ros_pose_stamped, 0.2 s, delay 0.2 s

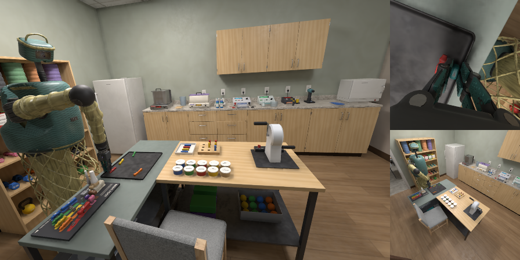R 402 -33 24, 0 0 -100, -100 -3 0, 20. Base. Camera 1313 -1060 712, -16 93 -33, 99 15 -6
pose: {position: {x: 0.4017, y: -0.0334, z: 0.0241}, orientation: {x: -0.717, y: 0.697, z: 0.000, w: 0.002}}
gripper: {position: 0.0199}
base: {forward: 0.0000, left: 0.0000, turn_left: 0.000}

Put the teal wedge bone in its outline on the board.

pose: {position: {x: 0.4017, y: -0.0333, z: 0.0239}, orientation: {x: -0.720, y: 0.694, z: 0.000, w: 0.003}}
gripper: {position: 0.0069}
